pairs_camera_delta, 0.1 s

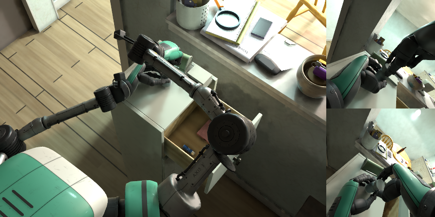R 7 -133 1209, 6 52 85, 63 -68 37, 26, tips 12 24 124, 23 64 125, 5 66 125, -10 43 56, -22 42 51. L 10 -111 1244, 96 8 26, 6 87 -49, 28, tips 14 -25 124, 21 -67 125, 4 -69 125, -13 -68 121, -28 -64 109. Camera 1274, 0 -49 -87

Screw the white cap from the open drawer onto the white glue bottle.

R: position x=+1 y=+0 z=-1 rotation rx=+0.0 ry=+0.3 rz=+0.4 grip=-14 thumb thumb_x=+6 thumb_y=+16 thumb_z=-4 index index_x=+0 index_y=-7 index_z=-2 middle middle_x=+0 middle_y=-8 middle_z=-4 ring ring_x=+0 ring_y=+0 ring_z=+0 little little_x=+1 little_y=+0 little_z=+0 | L: position x=+0 y=+0 z=+0 rotation rx=-0.1 ry=-0.2 rz=-0.5 grip=-15 thumb thumb_x=+3 thumb_y=-35 thumb_z=-14 index index_x=-1 index_y=+20 index_z=-7 middle middle_x=+0 middle_y=+11 middle_z=-4 ring ring_x=+0 ring_y=+6 ring_z=-2 little little_x=+0 little_y=+0 little_z=+0
